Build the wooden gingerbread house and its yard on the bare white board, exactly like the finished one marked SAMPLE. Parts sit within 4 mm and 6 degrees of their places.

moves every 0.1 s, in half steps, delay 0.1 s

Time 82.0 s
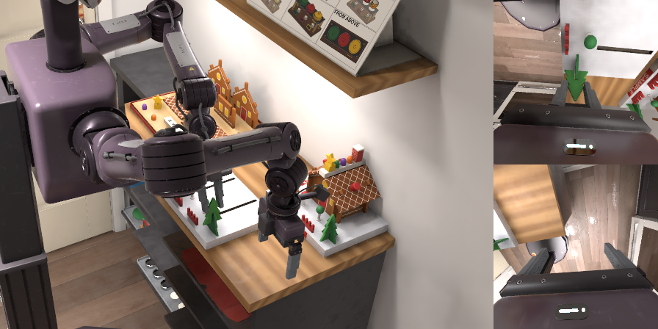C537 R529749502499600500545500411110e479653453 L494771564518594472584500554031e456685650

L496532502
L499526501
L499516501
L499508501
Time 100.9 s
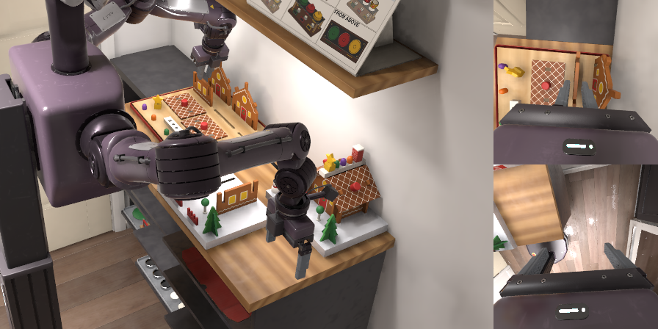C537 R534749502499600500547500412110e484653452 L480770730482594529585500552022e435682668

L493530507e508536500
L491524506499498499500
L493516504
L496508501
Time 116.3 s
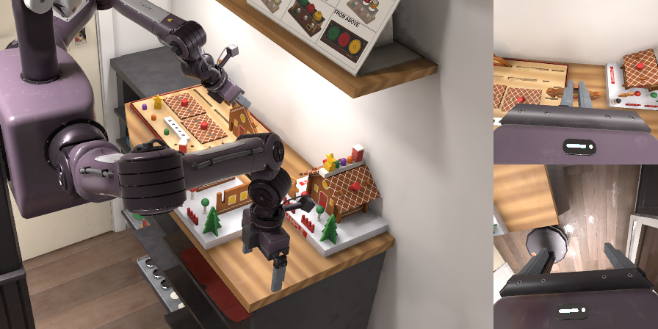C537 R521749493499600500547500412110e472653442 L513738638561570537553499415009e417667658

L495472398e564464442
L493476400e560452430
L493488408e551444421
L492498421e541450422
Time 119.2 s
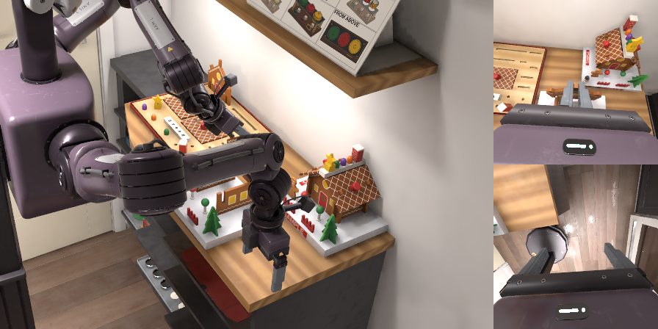C537 R521749492499600500547500412110e472653442 L513741606560571538554500416009e436654633

L497530500
L497530500
L499520501
L496518501
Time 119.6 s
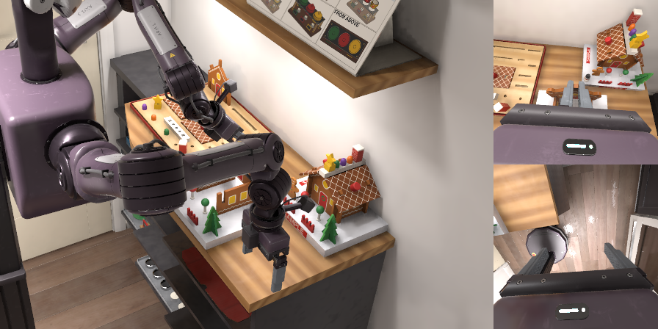C537 R521749492499600500547500412110e472653442 L513746606559571538554500416009e438658633

L496516501
L496510499
hold
hold
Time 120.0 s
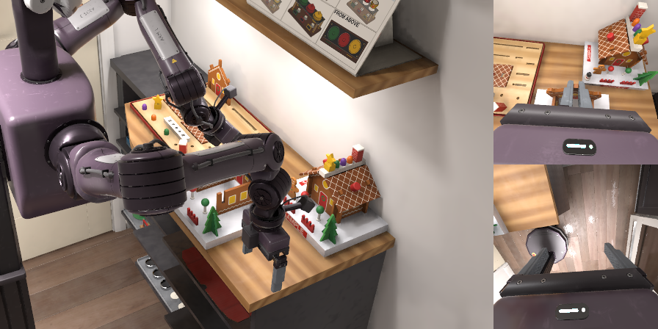C537 R521749492499600500547500412110e472653442 L513749606560571538554500416009e439659632

L496498501
L496500501
L496514501
L497528500
L497528500
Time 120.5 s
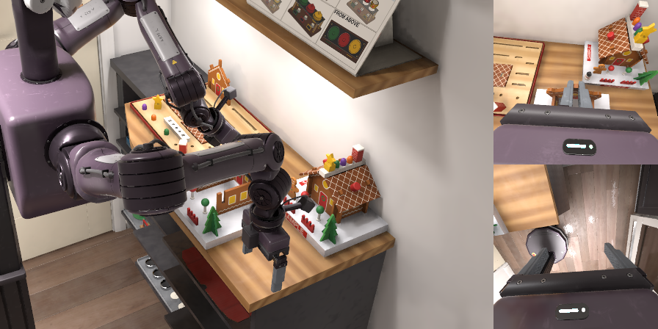C537 R521749492499600500547500412110e472653442 L513752606560571538554500416009e441661632

L497518500e509508494
L497506500e504502496
Le501500499
L496498501
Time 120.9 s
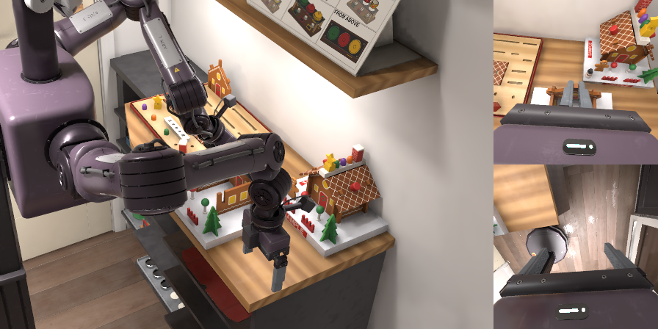C537 R521749492499600500547500412110e472653442 L513755606560571538554500416009e442662631

hold
L497500503500500500511
hold
hold
L497498500
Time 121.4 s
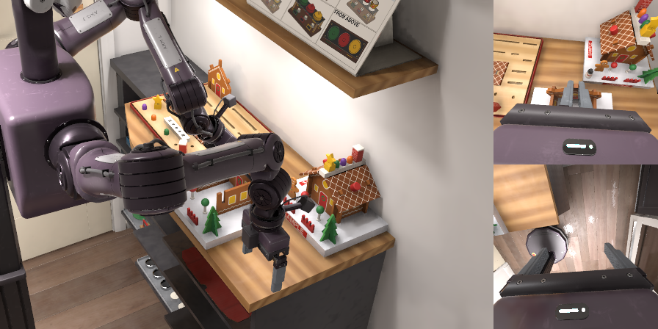C537 R521749492499600500547500412110e472653442 L513755606560571538554500416019e441662632

L497494500
L496474501
L494452508
L490448538
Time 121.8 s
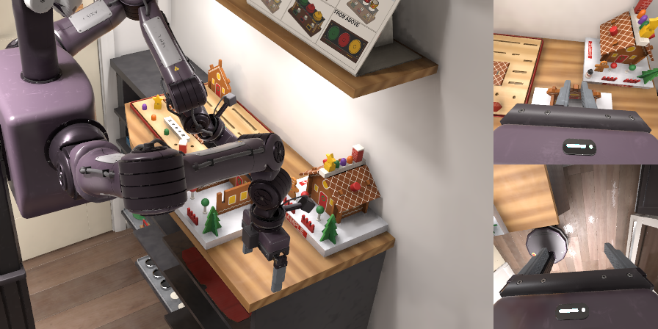C537 R521749492499600500547500412110e472653442 L513752607560571538554500416020e439659633

L484460569499500501504
L480480593497500503500e435490565
L477498605496500504500e429500568
L477504607e428508566
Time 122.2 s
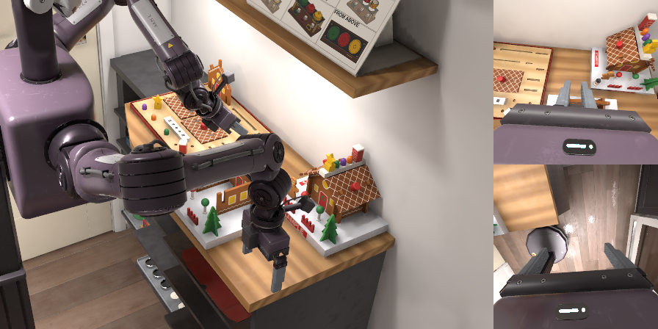C537 R521749493499600500547500412110e472653442 L510745623558572537554500416024e425656647

L478504606499502504500e426516562
L478504603499502504500e425536563
L478504603497500503500e422550560
L475504606497500503500e423552551
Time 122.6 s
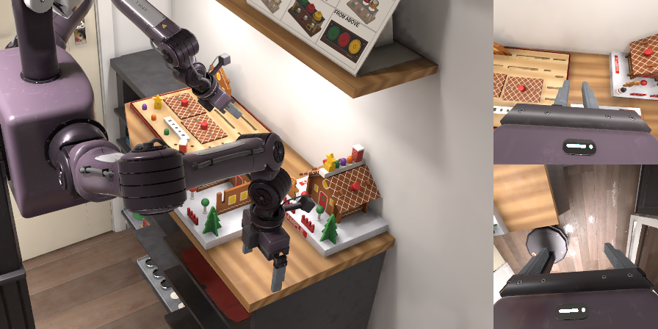C537 R521749492499600500547500412110e472653442 L505746646557575535553500415024e407663661

L475504606497500506500e432542536
L478504606e440542528
L477504605499500504500
L477504605497500503500
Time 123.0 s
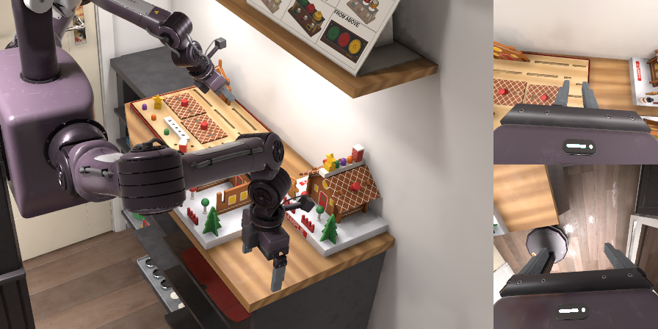C537 R521749493499600500547500412110e472653442 L501748670554577534553500415024e393672667

L477504605497502503500
L477504605499502504500
L478502603499500504500e489520506
L478504603497500503500
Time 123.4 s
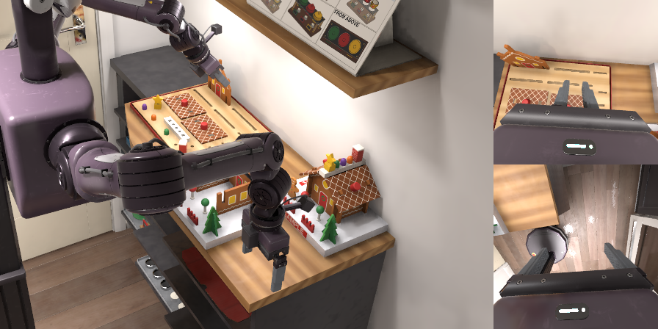C537 R521749493499600500547500412110e472653442 L496749693552579532552500415024e387676669

L478506603497500503500
L478502603499500504500
L478502600499500504500
L480502593
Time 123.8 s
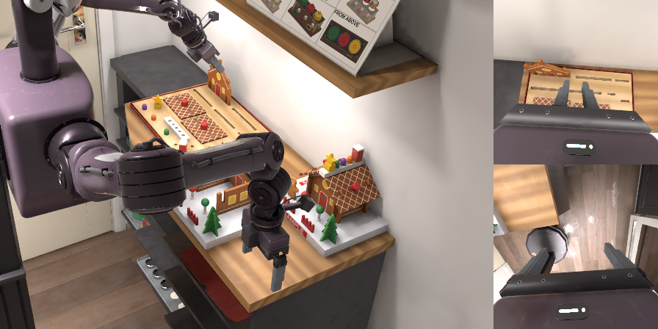C537 R521749493499600500547500412110e472653442 L492750717549582530552500415024e389678669

L483502582
L487500558
L491498537
L494498517
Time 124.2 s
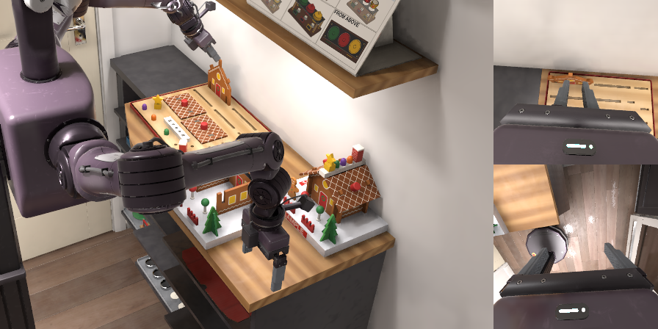C537 R521749493499600500547500412110e472653442 L489751733549582529552500415024e394680669

hold
hold
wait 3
L499498496
hold
